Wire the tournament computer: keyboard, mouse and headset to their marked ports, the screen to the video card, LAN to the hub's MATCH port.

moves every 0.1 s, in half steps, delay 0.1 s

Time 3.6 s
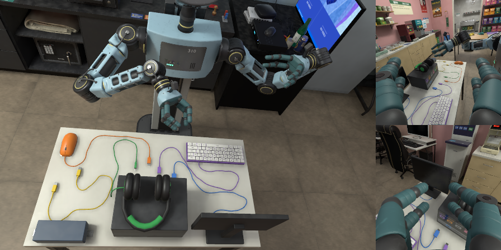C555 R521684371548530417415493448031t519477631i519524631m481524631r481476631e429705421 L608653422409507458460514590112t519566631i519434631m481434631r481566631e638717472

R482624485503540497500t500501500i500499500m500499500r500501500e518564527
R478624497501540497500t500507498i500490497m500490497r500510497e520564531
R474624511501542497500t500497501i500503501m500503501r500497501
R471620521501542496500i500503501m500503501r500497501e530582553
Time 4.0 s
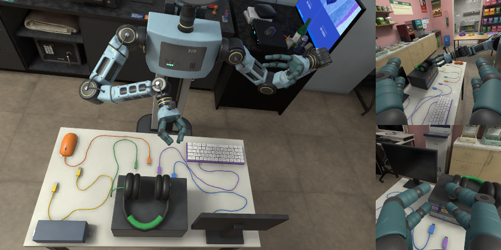C555 R517707367527530409405495470019t519482630i519517630m481517630r481482630e431717426 L608653422409507459460514590112t519566631i519434631m481434631r481566631e638717472

R472618523501544496500e545596573
R474618518501544497500e556596584
R481616513501544497500e564586585
R484614510501544497500e573574586
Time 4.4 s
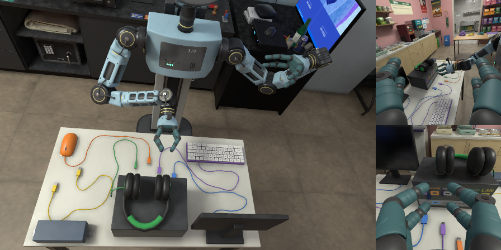C555 R512728370503530405400498496027t519478631i519521631m481521631r481479631e438732437 L608653422409507459460515590112t519566631i519434631m481434631r481566631e638717472

R487614507501540496500e572560583
R490614508499536498500e568546578
R492598507499526498500e550530556
R496574506e536518540
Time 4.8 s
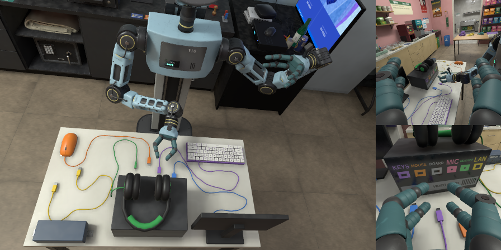C555 R510749371480530407402500521027t519478631i519522631m481522631r481478631e451744452 L608653422409507459460514590112t519566631i519434631m481434631r481566631e638717472

R496542501502506499500e519510523
hold
hold
hold
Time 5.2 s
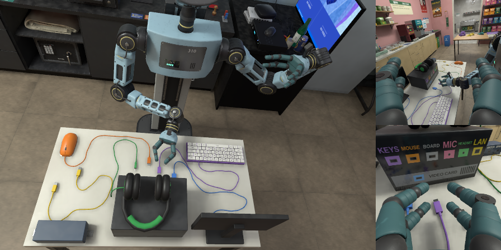C555 R510757372476531408403500525027t519478631i519522631m481522631r481478631e455746458 L608653422409507459460514590112t519566631i519434631m481434631r481566631e638717472

hold
hold
R497498503
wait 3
R495514491
R491530482500502500500e510502505
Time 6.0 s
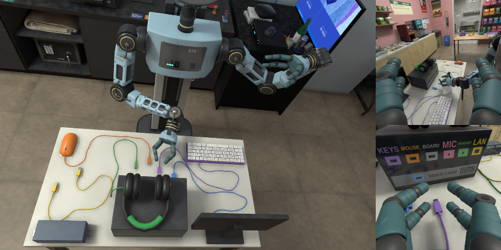C555 R510756372476531408403500525027t519478631i519522631m481522631r481478631e455746458 L608653422409507459460514590112t519566631i519434631m481434631r481566631e638717472

R493540479e517504513
R495540485500502500500e517504513
R495534493
R497528499
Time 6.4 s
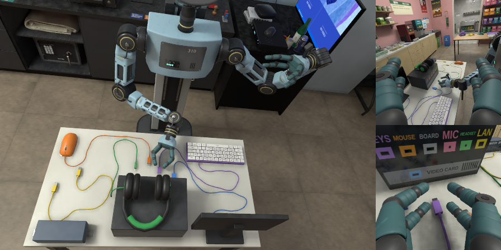C555 R509763368475531408403500526027t519478631i519522631m481522631r481478631e457747459 L608653422409507458460514590112t519566631i519434631m481434631r481566631e638717472

R499516503
R499508503
hold
hold
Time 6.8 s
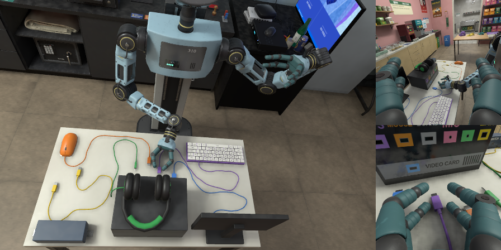C555 R508767368475531408404500526027t519478631i519522631m481522631r481478631e458747460 L608653422409507459460514590112t519566631i519434631m481434631r481566631e638717472

R498498501
R498496501
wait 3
Rt500499500i500501500m500492500r500508500
Rm500477492r500523492
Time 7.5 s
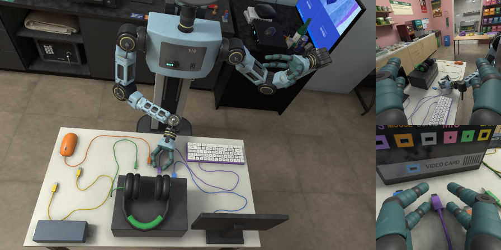C555 R508766368475531408403500526027t519478631i519522631m481522631r481478631e458747460 L608653422409507459460514590112t519566631i519434631m481434631r481566631e638717472

Rm500475490r500525490
Rm500476488r500524488
Rm500476488r500524488
hold
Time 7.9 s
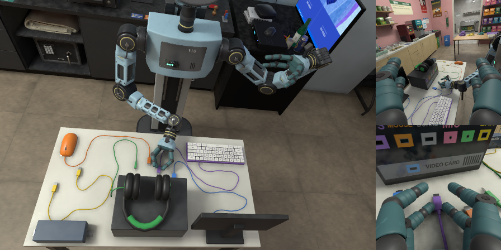C555 R508766368475531408403500526029t519477631i519522631m481513630r481486630e458747460 L608653422409507459460514590112t519566631i519434631m481434631r481566631e638717472

Rm500477488
hold
hold
R501476502
R506454500500498500500
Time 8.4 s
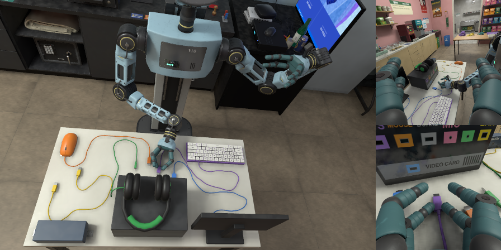C555 R508766368475531408403500526029t519477631i519522631m481513629r481486630e458747460 L608653422409507459460514590112t519566631i519434631m481434631r481566631e638717472

R524432496498490501500
R545424488498482501500
R567426480498474501500e519490464
R577432479498470501500e523488458
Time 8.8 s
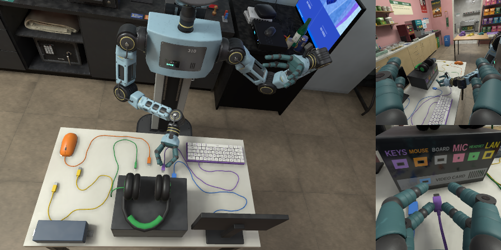C555 R514754366482531407402500519029t519477631i519522631m481513629r481486630e459747458 L608653422409507459460515590112t519566631i519434631m481434631r481566631e638717472

R572444481498472501500
R555456487498478501500
R531474493
R512488498
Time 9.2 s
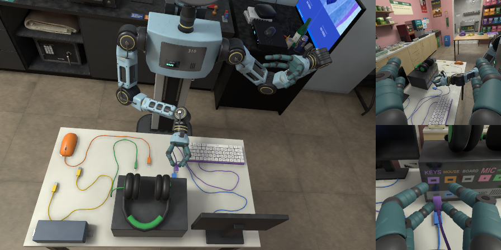C555 R527745363496530405400499504029t519477631i519522631m481513629r481486630e463745452 L608653422409507459460514590112t519566631i519434631m481434631r481566631e638717472

R502496499500498500500
hold
hold
R498500484501506497500
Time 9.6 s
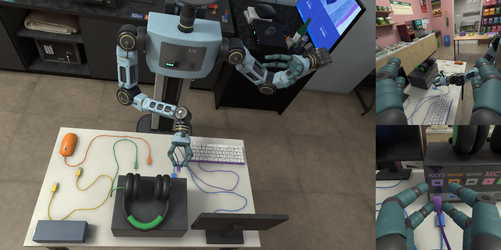C555 R528744362497530405400499502029t519477631i519522631m481513629r481486630e464744451 L608653422409507459460514590112t519566631i519434631m481434631r481566631e638717472

R496500465502510495500
R497500456502512495500
R498500458503510497500
R497498469501506497500
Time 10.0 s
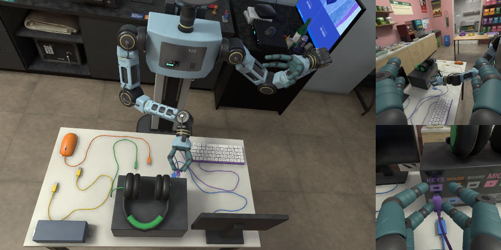C555 R528744356493531405400501508029t519477631i519522631m481513629r481486630e467743449 L608653422409507458460514590112t519566631i519434631m481434631r481566631e638717472

R499498479
R497498486
R498498488e499492485
Re498494488
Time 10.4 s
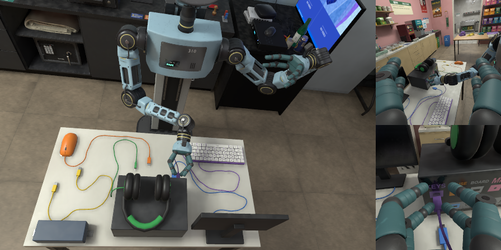C555 R528744352491532406401502510029t519477631i519522631m481513629r481486630e470742446 L608653422409507458460515590112t519566631i519434631m481434631r481566631e638717472

R498500494
hold
hold
hold
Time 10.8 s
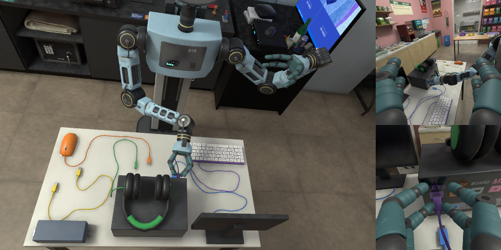C555 R528744352491532406400502510029t519477631i519522631m481512629r481486630e470741445 L608653422409507459460515590112t519566631i519434631m481434631r481566631e638717472

R497500497494496500500
R497500497490490501500
R496502495487488500500
R496500495487488500500
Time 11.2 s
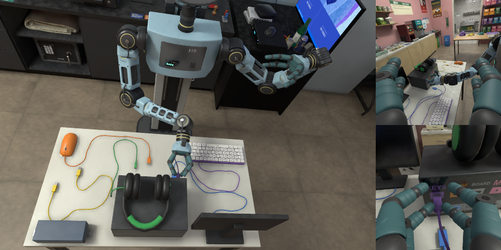C555 R528744352494529404400501506029t519477631i519522631m481512629r481486630e468742445 L608653422409507459460515590112t519566631i519434631m481434631r481566631e638717472

R497502491
R498500488494496500500
R498502484
R496502482
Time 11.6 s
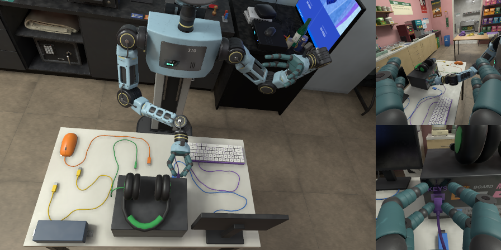C555 R528744351498525403400501502029t519477631i519522631m481512629r481486630e465742445 L608653423409507459460515590112t519566631i519434631m481434631r481566631e638717472

hold
R495502485
hold
hold
hold
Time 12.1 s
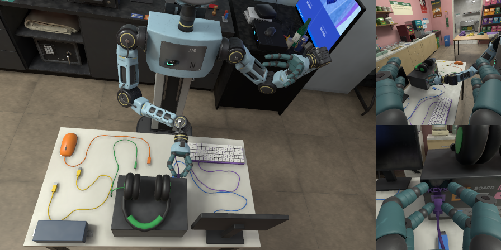C555 R528744351499524403400502502029t519477631i519522631m481512629r481486630e465742445 L608653423409507458460515590112t519566631i519434631m481434631r481566631e638717472

R496502495m500488495r500513495
R498500505m500499500r500500499
R498500505t500498500i500502500m500502500r500498500
R498500505t500497500i500503500m500503500r500497500
R497504510498498501500t500498500i500502500
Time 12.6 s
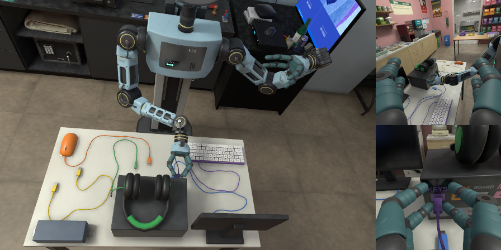C555 R528744351499524403400501502031t519476631i519523631m481514629r481484630e465742446 L608653422409507459460514590112t519566631i519434631m481434631r481566631e638717472

R497506516499496503500
R499508520501494502500m500505500r500495500
R499508520501494502500m500507501r500494501
R498506513m500507501r500494501
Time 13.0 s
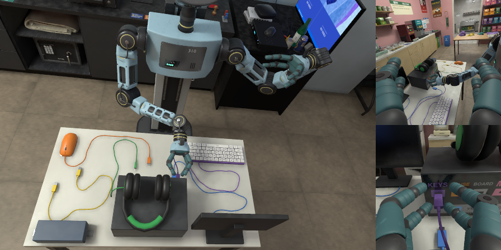C555 R528746353501524403400500499033t519475631i519525631m481518629r481481630e463743447 L608653422409507459460515590112t519566631i519434631m481434631r481566631e638717472

Rm500505501
Rm500504501
hold
Rr500499500
hold
R496498501
R496496499
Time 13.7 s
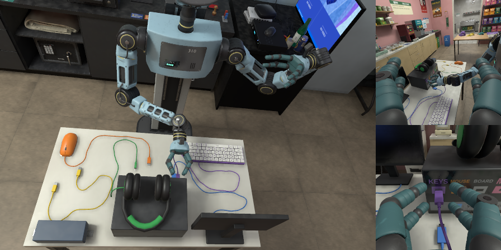C555 R528746354502524403400500498033t519475631i519525631m481524631r481476631e462743448 L608653422409507459460514590112t519566631i519434631m481434631r481566631e638717472

hold
hold
hold
Rt500503500i500498500m500492500r500508500
Rm500479495r500521495
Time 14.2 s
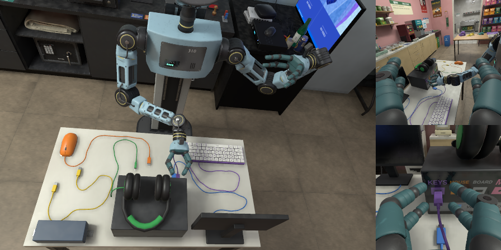C555 R528746354502524403400500498033t519475631i519525631m481525631r481476631e462743448 L608653422409507459460514590112t519566631i519434631m481434631r481566631e638717472

Rt500502500m500475490r500525490
Rm500476489r500524489
Rm500477486r500523486
Rm500478486r500522486
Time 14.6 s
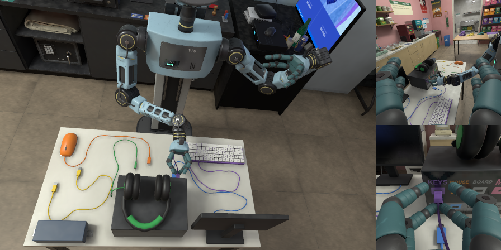C555 R528746354502524403400500498029t519477631i519523631m481509627r481491627e462743448 L608653422409507459460515590112t519566631i519434631m481434631r481566631e638717472

hold
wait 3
R497496499
R499494496
R499494490
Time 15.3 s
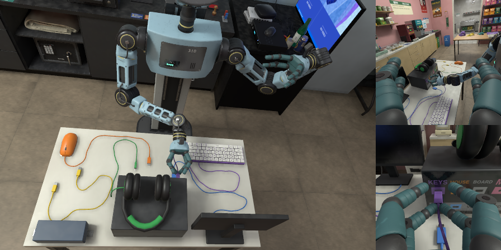C555 R528746354502524403400500498029t519477631i519523631m481508627r481492627e462743448 L608653422409507459460514590112t519566631i519434631m481434631r481566631e638717472

R499496485
R500498481
R498500477
hold
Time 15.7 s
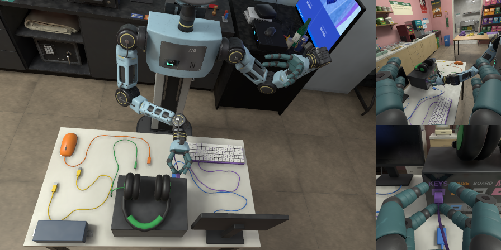C555 R528745354502525403400500498029t519477631i519523631m481509627r481492627e463743447 L608652423409507459460515590112t519566631i519434631m481434631r481566631e638717472

R497500480
hold
hold
R496500495t500498500i500502500m500499500r500500501
R496498501m500521505r500478505e493498498
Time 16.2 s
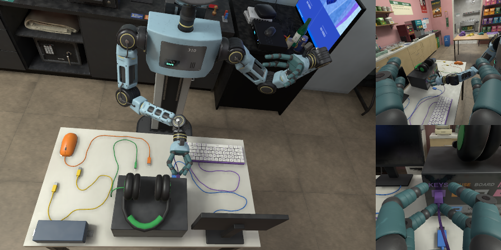C555 R528745353502525403400500498029t519477631i519523631m481509626r481492626e463743447 L608653423409507459460515590112t519566631i519434631m481434631r481566631e638717472

R497498503m500524506r500475505
R498498505m500523505r500474505
R498496524m500506501r500492501
R497492546m500497500r500503500
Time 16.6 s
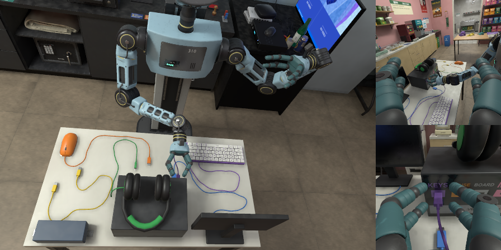C555 R528746352502525403400500498033t519476631i519525631m481529632r481471632e462742446 L608653421409507459460514590112t519566631i519434631m481434631r481566631e637717472

R495490563m500494499r500507499
R488492572502500499500e479514535
R464494572e457512539
R438496569e433508543
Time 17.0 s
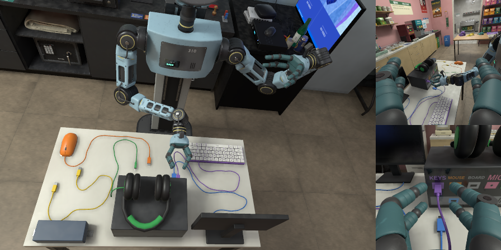C555 R527744362502525403400500498033t519475631i519525631m481526631r481474631e460745452 L608653422409507459460515590112t519566631i519434631m481434631r481566631e637717472

R413498561502500499500e413502548
R401500555e403492550
R395502552503500501500e399482551
R399506549e399472551
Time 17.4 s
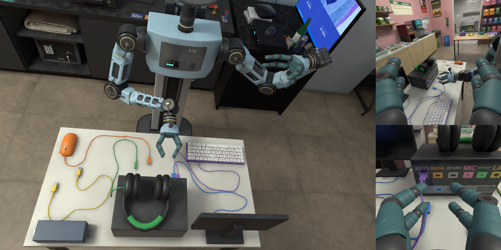C555 R514744374503526404400501497033t519475631i519525631m481525631r481474631e445745461 L608653422409507459460515590112t519566631i519434631m481434631r481566631e638717472

R414528544e416472556
R431550533e444480564
R459558521e481494564
R481554511e506504553
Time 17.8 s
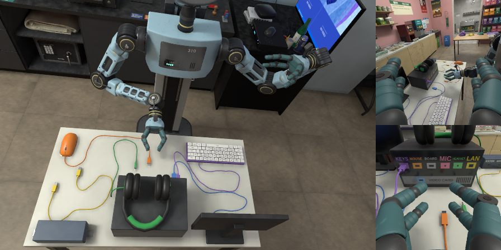C555 R498748382503527404400500497033t519475631i519525631m481525631r481475631e429741471 L608653422409507459460515590112t519566631i519434631m481434631r481566631e637717472

R493534505e513506531
R496516501502500499500e507504514
hold
hold
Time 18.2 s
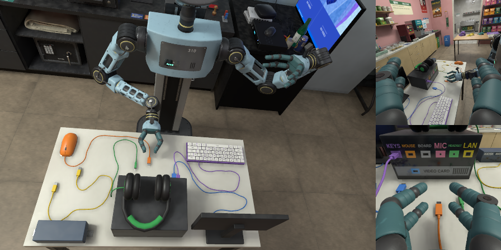C555 R496756383503527404400500497033t519475631i519525631m481525631r481475631e430741478 L608653422409507459460514590112t519566631i519434631m481434631r481566631e637717472

hold
R499518492e513506508
R498534484500502500500e527512516
R498546484e536516523
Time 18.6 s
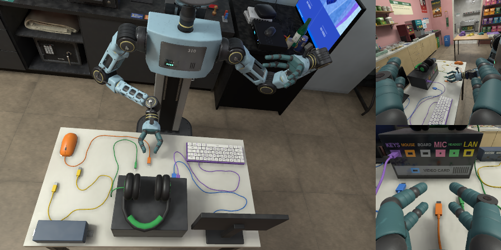C555 R496756382503528404400500497033t519475631i519525631m481525631r481475631e431741478 L608653422409507459460514590112t519566631i519434631m481434631r481566631e638717472

R498544488e537514525
R498538494e530510523
R497530499e521506518
R498518501
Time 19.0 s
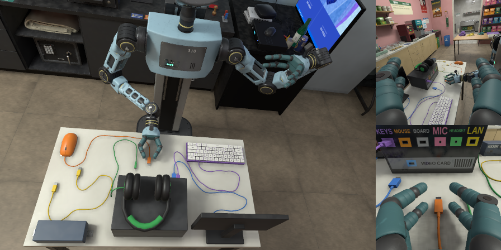C555 R496764379502528404400500498033t519475631i519525631m481525631r481475631e437744482 L608653422409507459460514590112t519566631i519434631m481434631r481566631e638717472

hold
hold
hold
Rr500501500e506502506
R498498501
